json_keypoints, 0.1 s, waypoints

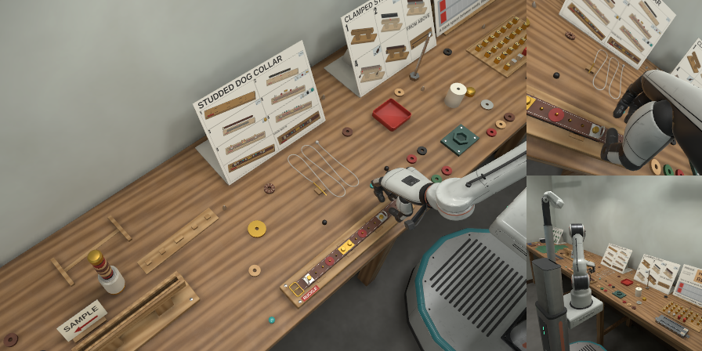R 429 379 66, 7 -1 -100, 98 -17 7, 11, tips 24 43 155, 25 89 157, 9 62 104, -14 58 91, -30 56 81. Base. Camera 147 1127 1361, 40 -36 -85, -67 -74 0
{"arm": {"points": [420.1, 380.0, 185.4, 413.2, 381.8, 64.6, 443.9, 376.6, 66.8], "thumb": [24.0, 43.1, 154.9], "index": [24.6, 89.0, 157.0], "middle": [9.1, 62.2, 104.0], "ring": [-13.9, 57.6, 90.7], "little": [-30.5, 55.9, 81.4]}, "base": [0.0, 0.0, 0.000]}

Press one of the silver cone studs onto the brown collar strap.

{"arm": {"points": [449.5, 298.4, 198.7, 443.5, 301.1, 77.9, 471.9, 292.7, 80.0], "thumb": [23.8, 44.3, 154.6], "index": [24.4, 88.3, 156.8], "middle": [9.0, 62.8, 104.3], "ring": [-13.9, 57.6, 93.7], "little": [-30.4, 55.9, 84.4]}, "base": [0.2, 0.1, 0.000]}
